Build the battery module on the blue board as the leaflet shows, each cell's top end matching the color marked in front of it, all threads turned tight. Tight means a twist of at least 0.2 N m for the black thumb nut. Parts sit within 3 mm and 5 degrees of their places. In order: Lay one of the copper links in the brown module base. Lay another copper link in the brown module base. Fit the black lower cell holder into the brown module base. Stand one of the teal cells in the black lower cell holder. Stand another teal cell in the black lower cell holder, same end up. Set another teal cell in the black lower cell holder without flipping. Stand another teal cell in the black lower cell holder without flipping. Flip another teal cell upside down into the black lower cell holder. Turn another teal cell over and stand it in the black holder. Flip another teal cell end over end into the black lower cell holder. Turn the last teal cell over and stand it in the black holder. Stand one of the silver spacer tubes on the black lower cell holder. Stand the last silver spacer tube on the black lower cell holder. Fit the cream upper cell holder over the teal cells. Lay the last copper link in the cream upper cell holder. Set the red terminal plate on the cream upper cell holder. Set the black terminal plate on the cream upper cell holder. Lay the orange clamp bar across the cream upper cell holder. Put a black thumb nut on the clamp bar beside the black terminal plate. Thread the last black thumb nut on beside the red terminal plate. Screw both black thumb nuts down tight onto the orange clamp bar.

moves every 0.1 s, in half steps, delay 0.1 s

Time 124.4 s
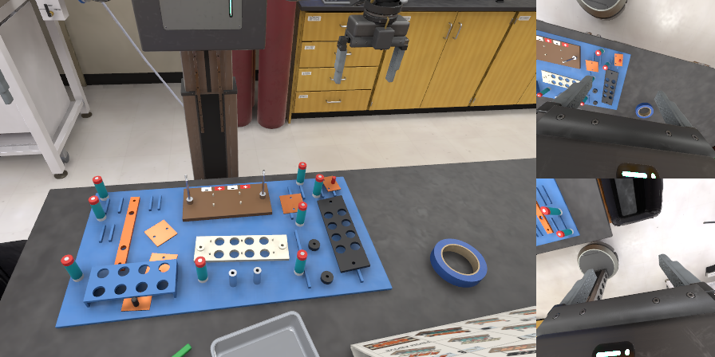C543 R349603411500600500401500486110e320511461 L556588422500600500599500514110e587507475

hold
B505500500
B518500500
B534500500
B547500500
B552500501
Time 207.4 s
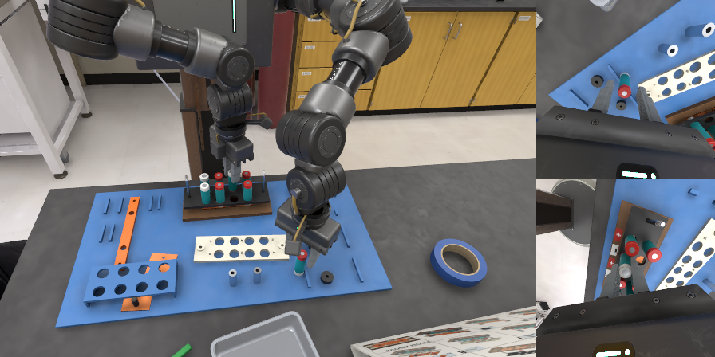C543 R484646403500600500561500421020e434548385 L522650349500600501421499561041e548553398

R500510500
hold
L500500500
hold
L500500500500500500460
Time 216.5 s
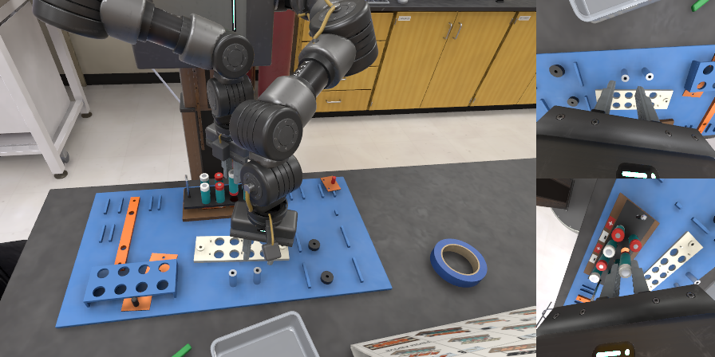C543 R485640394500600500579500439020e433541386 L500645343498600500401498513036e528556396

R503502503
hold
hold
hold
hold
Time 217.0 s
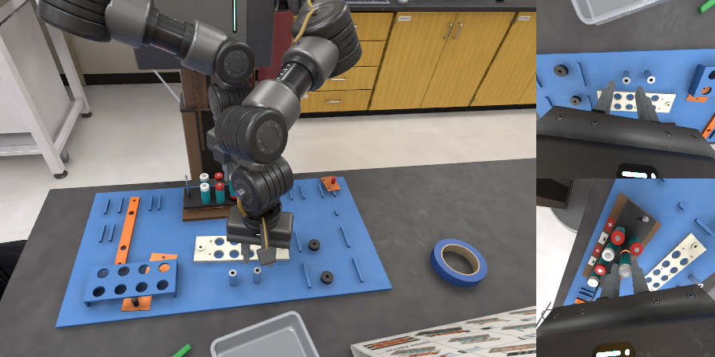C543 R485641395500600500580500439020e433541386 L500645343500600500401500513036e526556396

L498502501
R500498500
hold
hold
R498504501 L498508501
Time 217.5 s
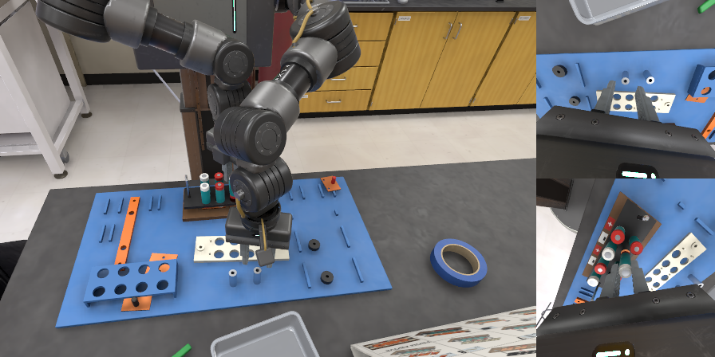C543 R485641394500600500579500439020e432541386 L500645343500600500401500513036e526556395

R498508501 L500518500
R501512502 L500534500
R500514500 L502544499
R500516500 L500546500
R500516500 L500538500
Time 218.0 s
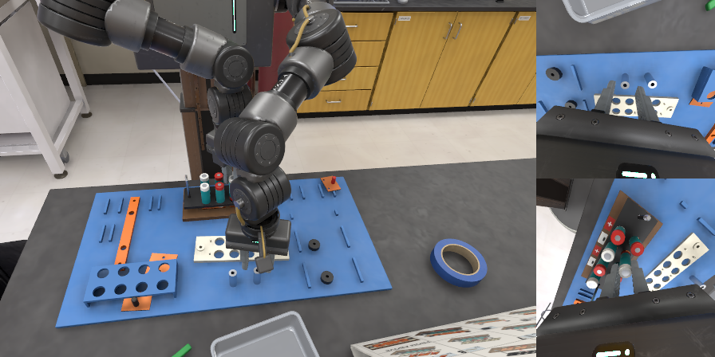C543 R485643394500600500580500439020e433543385 L500652343500600500401500513036e524562395

R501516502 L498526501
R501516502 L500516500
R500514500 L500508500
R500510500
hold
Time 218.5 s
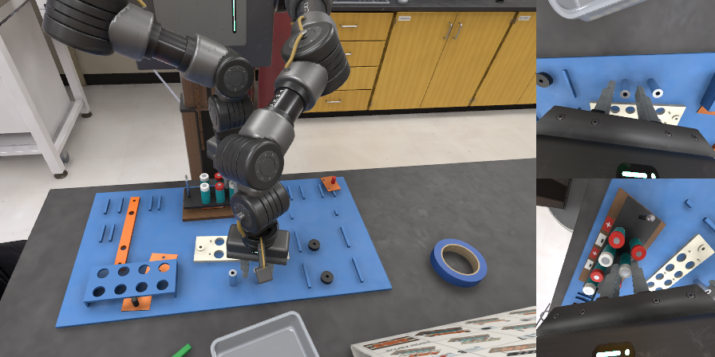C543 R485647394500600500579500439020e433546385 L500658343500600500401500513036e523565396

hold
L500500500500500500464
hold
hold
hold
hold
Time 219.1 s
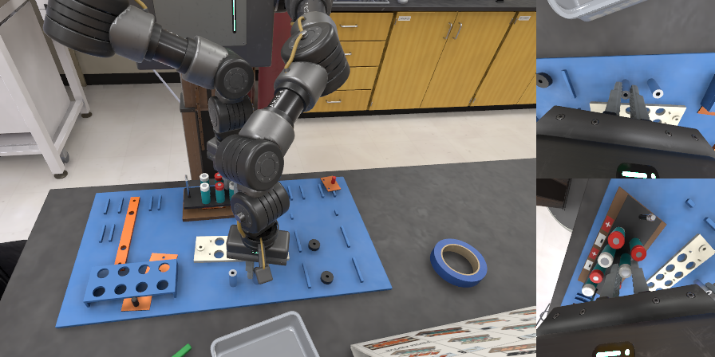C543 R485647394500600500579500439020e433546385 L500658343500600500401500513014e523565396

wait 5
L501498502
hold
hold
hold
R501502502500500500510
R501502502500500500508
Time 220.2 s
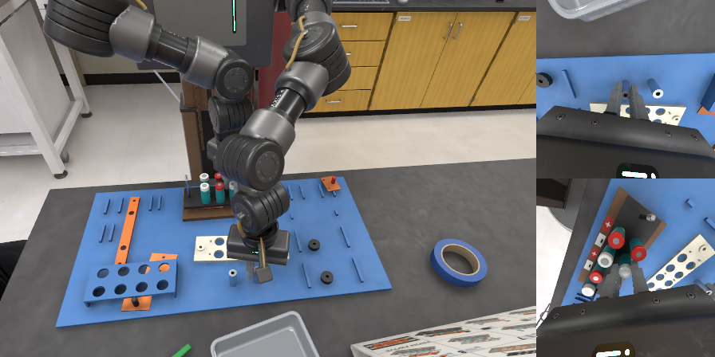C543 R485647394500600500579500439020e433546385 L500658343500600500401500513014e524565396

R500500500
hold
R500492500
R501480502
R498460501 L501492502
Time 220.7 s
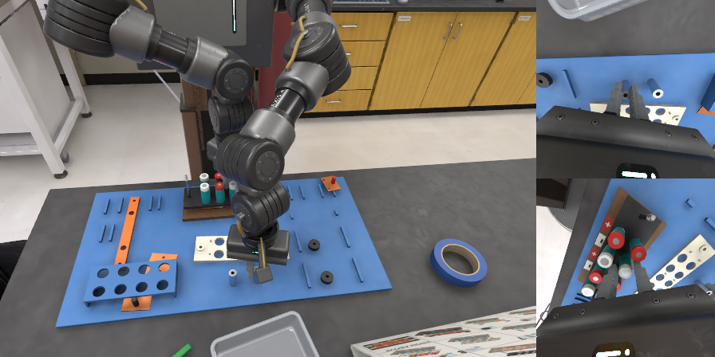C543 R485647394500600500580500439028e433545385 L500657343500600500401500513014e524565396

R493440498500502500500 L501480502
R479436485500508500500 L501454504
R457452470500518500500 L500426508500502500500
R432472454500530500500e427474482 L500412525500510500500
R414486440500538500500 L501412551502520499500
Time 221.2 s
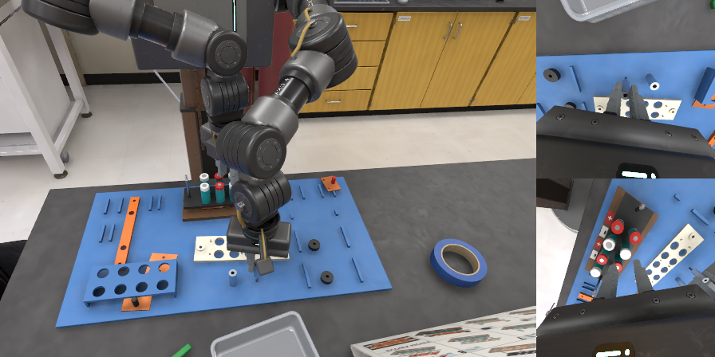C543 R479635391500600500574500433028e423537383 L500647344500600499401500514014e529555396

R405492432500542500500 L503428580502530499500
R400494429500542500500 L505444602502538499500e584430521
R400494429500544500500 L506458614502544501500e575430525
R401492431500544500500 L505464621502546501500
R401494431500544500500 L505464621502546501500
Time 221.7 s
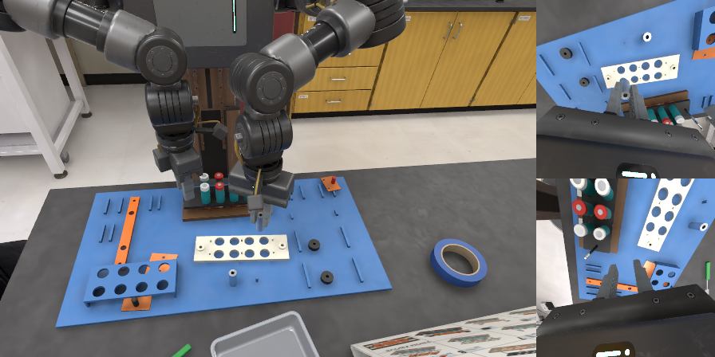C543 R456633374500600500546499411028e399536380 L501632365500600499409500542014e548539401

R401494431500542500500 L505464619502544499500
R405494432501542502500 L504466615502544499500
R413494436501538502500e440496508 L505468612504542499500
R430494448500530500500 L503480596504538499500
R449496464500522500500 L504502576502528499500e512488507
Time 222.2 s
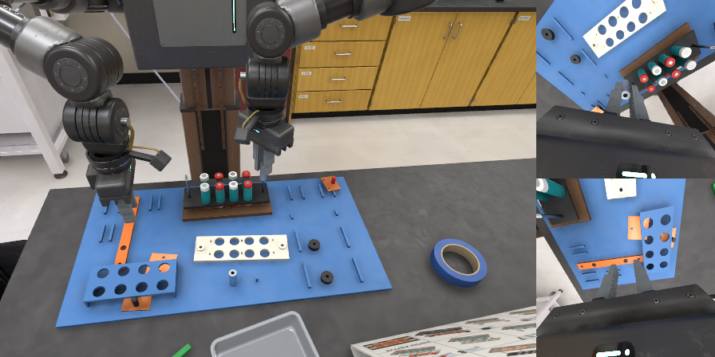C543 R433631358500600500513500401028e381536381 L502624393500600499430501571014e557530406

R472498481498514501500 L503522549502518501500
L502532524
R499500496 L500528508502504499500
L500516500
hold
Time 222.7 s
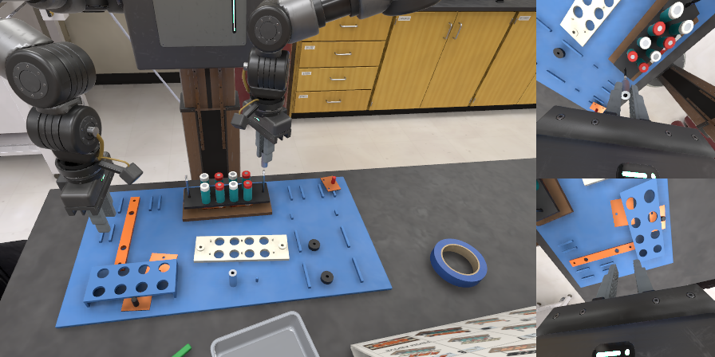C543 R428631354500600500505500400028e379536381 L503629402500600500439500579014e557533405

hold
hold
hold
hold
hold
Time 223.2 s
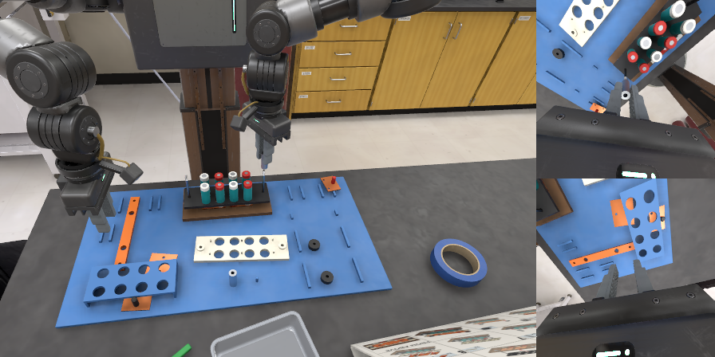C543 R428631354500600500505500400028e379536381 L503629401500600500439500579014e557533405

R502500501
hold
hold
L502500499
hold
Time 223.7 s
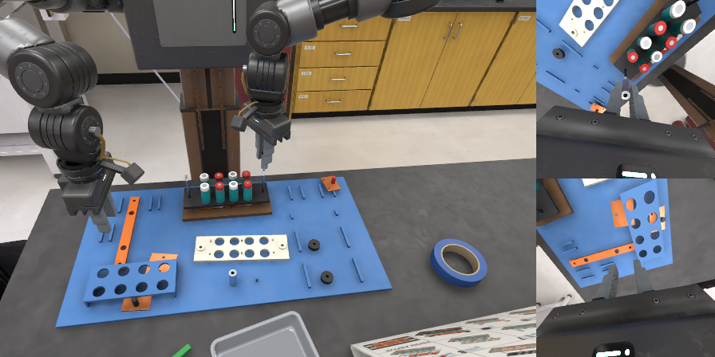C543 R428631354500600500505500400028e379536381 L503629401500600500439500579014e557533405

hold
L498504501
L498510501499500502500
L498514501
L500518500
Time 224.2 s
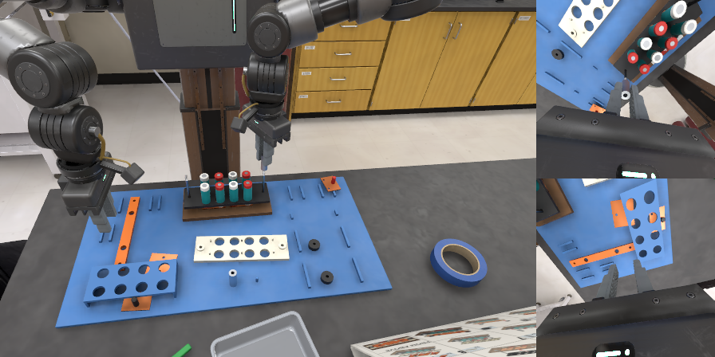C543 R428631354500600500505500400028e379536381 L503630401499600500439500579014e558535405

R500500500 L502522499
L500528500
L500538500
L500546500
L501552502
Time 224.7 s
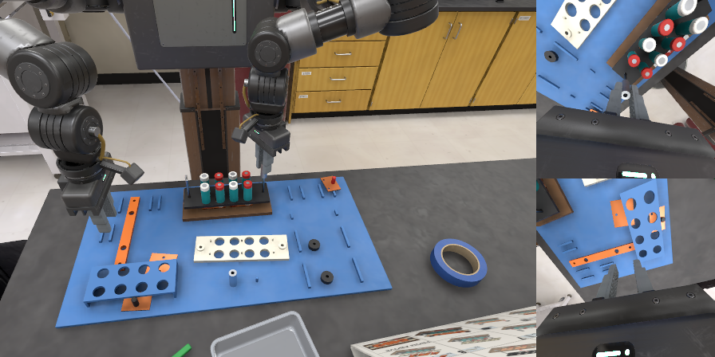C543 R428631354500600500505500400028e379536381 L503638401499600500439500579014e557542403

L500552500
L500546500
L500536500
L501524502
L500514500
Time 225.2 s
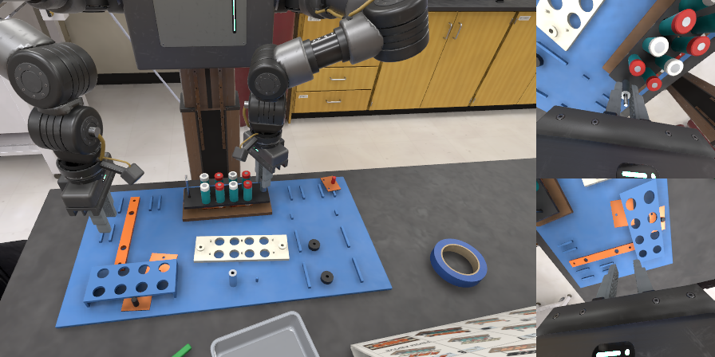C543 R428631354500600500505500400028e379536381 L503649401499600500439500579014e556550401

hold
L500502500
hold
hold
L500502500500500500512
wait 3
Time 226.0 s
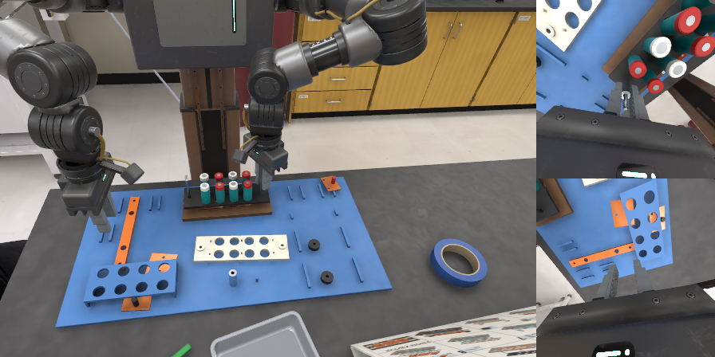C543 R428631354500600500505500400028e379536381 L503649401499600500439500579022e556551401

hold
hold
L501492502
L501480502e499478502
L500458500e503458505
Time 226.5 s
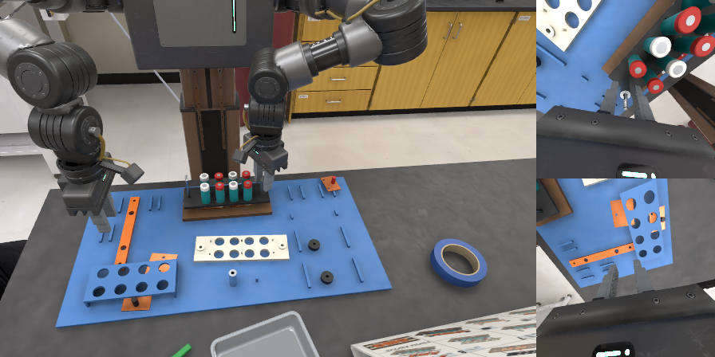C543 R428631354500600500505500400028e379536381 L503648401499600500439500579026e556550401

L500430500
L499408496500498500500
L497396488500496500500
L492408471502488499510
L488432447502480499500
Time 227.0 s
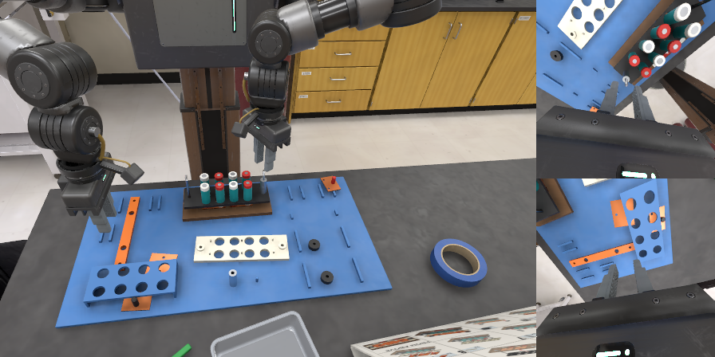C543 R428631354500600500505500400028e379536381 L502627399499600499436500577026e558533405

L481470422502470499500
L476504401500464500500e456508483
L473528391500460500500
L472538387499458498500
L473540391499458498500
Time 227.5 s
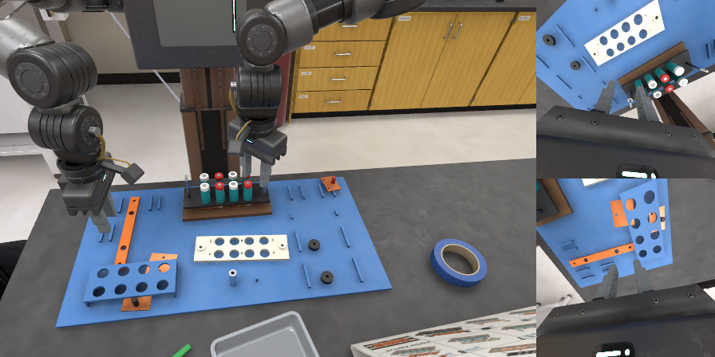C543 R428631354500600500505500400028e379536381 L496627376500600501416499555036e547535401

L473540391498460499500
L473542391498460501500
L473542391498460501500
L475544399498462499500
L479546413498468499500
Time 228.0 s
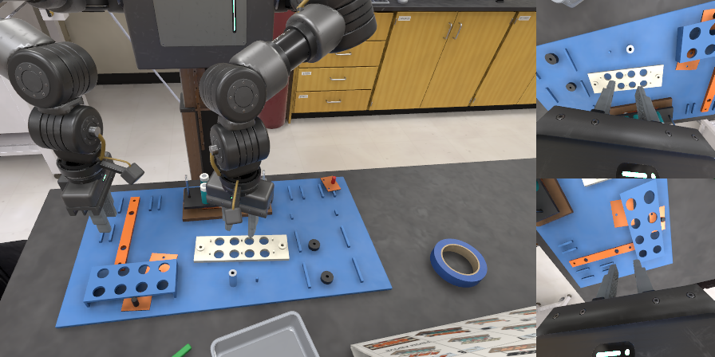C543 R428631354500600499505499400028e379536381 L490637350500600501403499523036e525548396

L483544438498476499500
L491538467
L499528488
hold
L502506499498500501500
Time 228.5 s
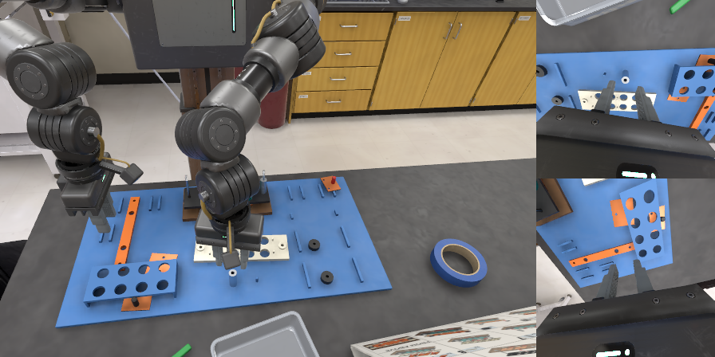C543 R428631354500600500505500400028e379536381 L488645341500600501401500513036e511558397

hold
hold
hold
hold
L500508500
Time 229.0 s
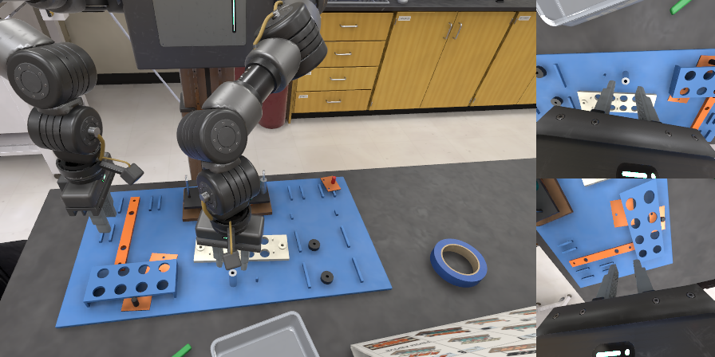C543 R428631354500600500505500400028e379536381 L488645341500600500401500513036e512558396

L500518500
L498534501
L500544500
L500548500
L500540500
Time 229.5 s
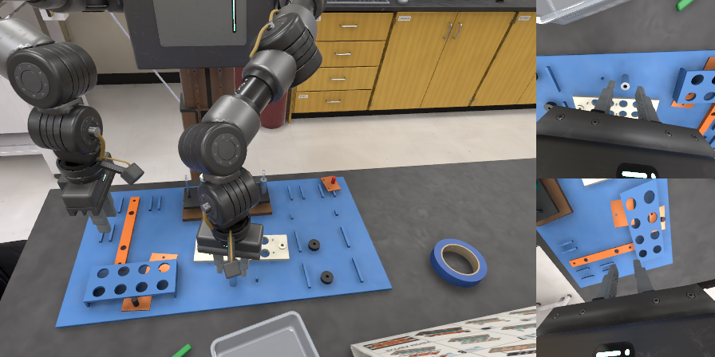C543 R428631354500600500505500400028e379536381 L488653341500600500401500513036e509564397

L500526500
L500516500
L500508500
hold
hold
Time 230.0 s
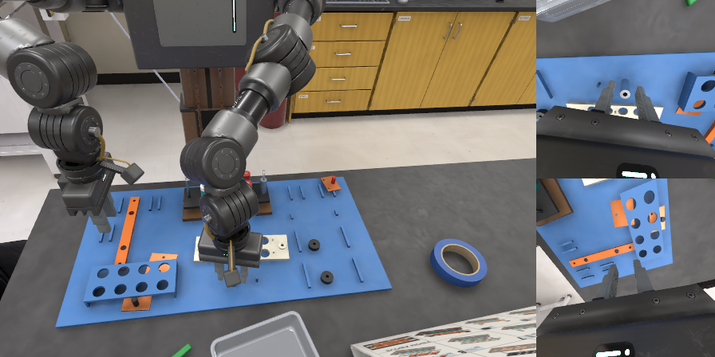C543 R428631354500600500505500400028e379536381 L488657341500600500401500513036e508567397

L500498500500500500464
hold
hold
L500500500
hold
hold
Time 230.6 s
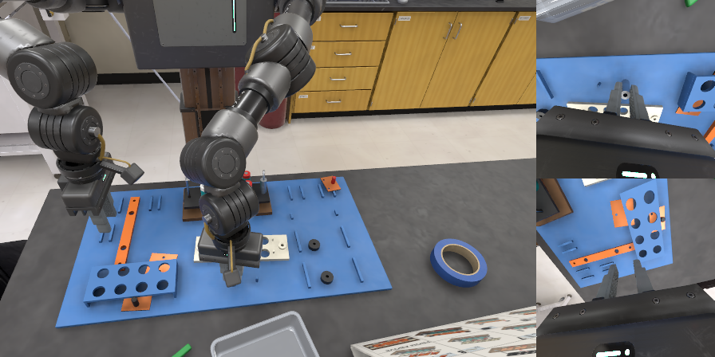C543 R428631354500600500505500400028e379536381 L488657341500600500401500513014e508567397

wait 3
L500488500
L500472500
L499446502
L497430511500504500500
L485424531500512500500
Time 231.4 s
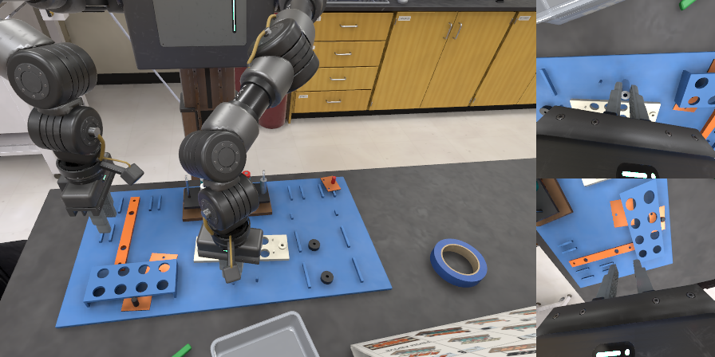C543 R428631354500600500505500400028e379536381 L487651341500600500401500513014e511560396

L473434553500522500500
L459444573500530500500
L451448588502536499500
L449452594502538499500e520444507
L445452595502540499500
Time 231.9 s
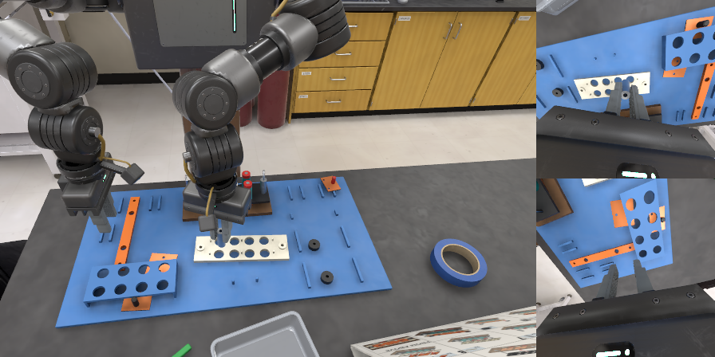C543 R428631354500600500505500400028e379536381 L479635357500600499406500535014e522545397

L447454597502540499500
L445452595502540501500
L447454595502538501500e479440516
L447456595502538499500e470438518
L451466590502536499500e467452517
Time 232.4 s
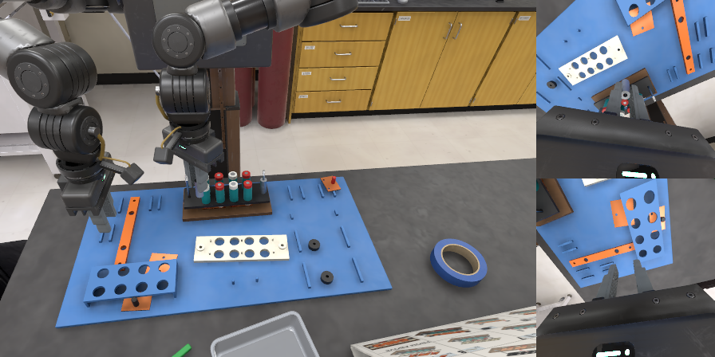C543 R428631354500600500505500400028e379536381 L466624379500600499423500563014e519531400

L453482581502534499500
L466514559502524499500
L479540539502516499500
L491548519
L498538507
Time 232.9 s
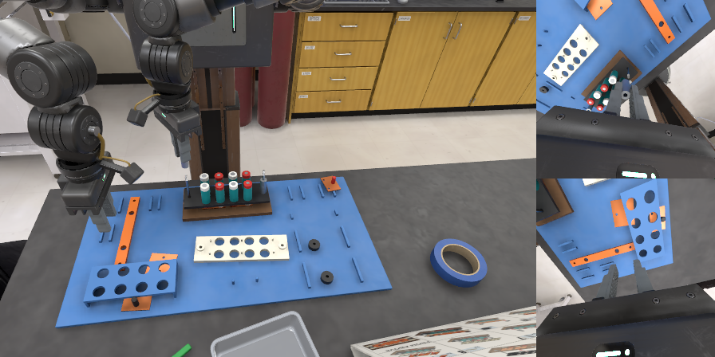C543 R428631354500600500505500400028e379536381 L457625395500600500438500579014e513532400

L498520501
hold
hold
hold
L502500499500502500500
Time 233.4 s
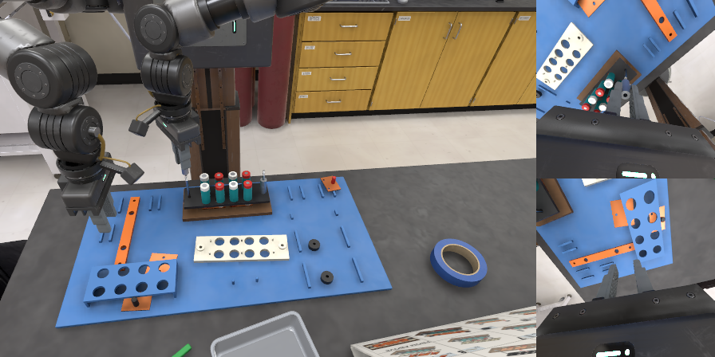C543 R428631354500600500505500400028e379536381 L457629395500600500438500579014e513534400

hold
hold
hold
L499504502
L499510502
L498514501
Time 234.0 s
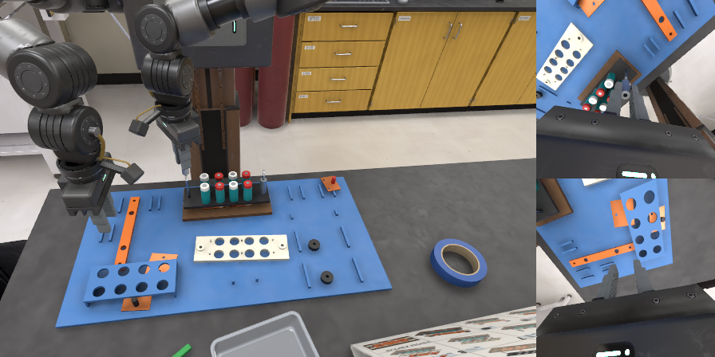C543 R428631354500600500505500400028e379536381 L457629395500600500439500579014e513534400

L499516498
L500522500
L501530502
L501540502
L500546500
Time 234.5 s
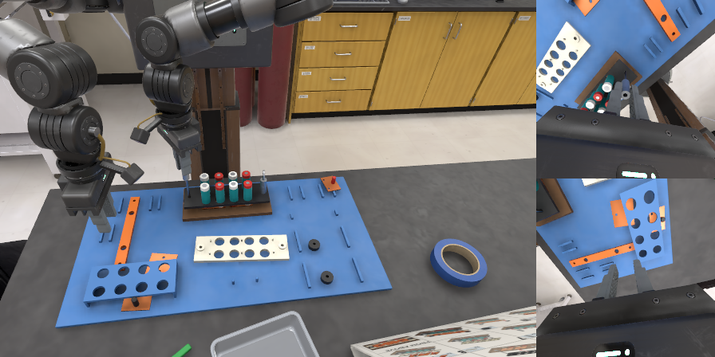C543 R428631354500600500505500400028e379536381 L457635395500600500439500579014e512539399

L500550500
L500550500
L501544502
L501534502500500500500
L500522500
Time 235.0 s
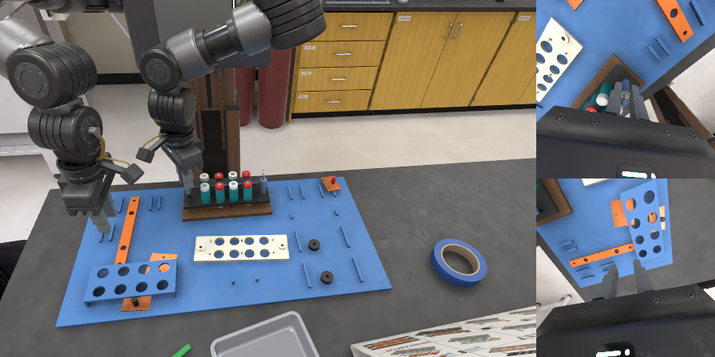C543 R428631354500600500505500400028e379536381 L457647395500600500439500579014e510548397

L500514500
L500506500
hold
hold
L500502500500500500512
hold
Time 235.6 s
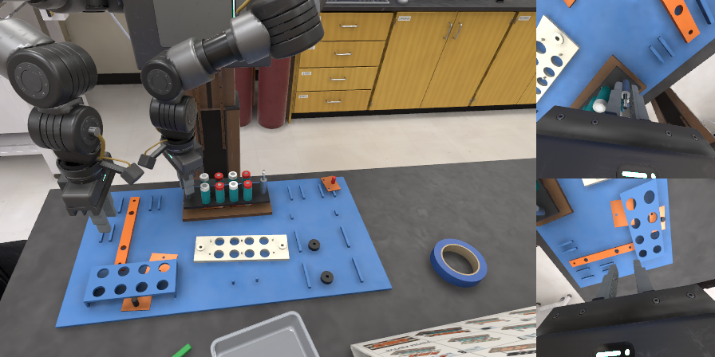C543 R428631354500600500505500400028e379536381 L457649395500600500439500579014e510549397

hold
hold
L500492500
L501482502
L500460500
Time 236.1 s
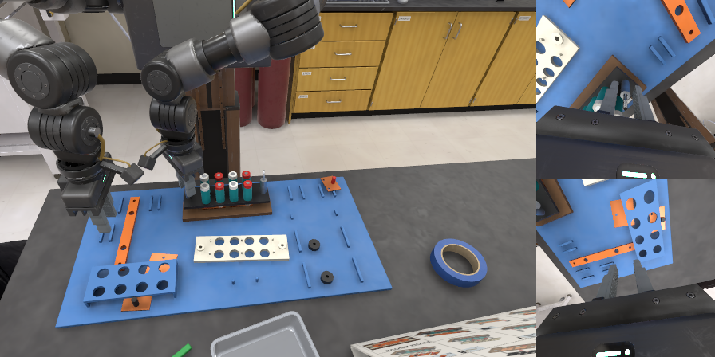C543 R428631354500600500505500400028e379536381 L457648395500600500439500579026e510548397

L500434500
R506502500500500500540 L504412501
R516504504500500500540 L509398504e521420515
R537510507500500500540 L527406507502502499505
R560516509500500500540 L550426509500506500500
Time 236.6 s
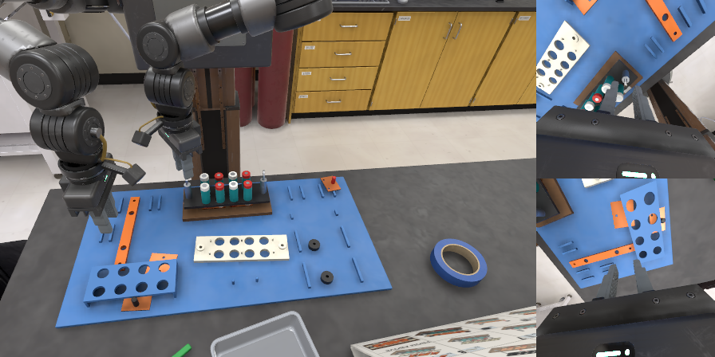C543 R430632354500600500505500400036e382537380 L458630395500600500439500579026e515533400

R584524511500500500540 L575460517500508500500
R599530513500500500529 L597494522500510500500
R605532513e597524493 L608518523502512499500
R607532515 L610530524502514499500
R607532515 L607532527502512499500
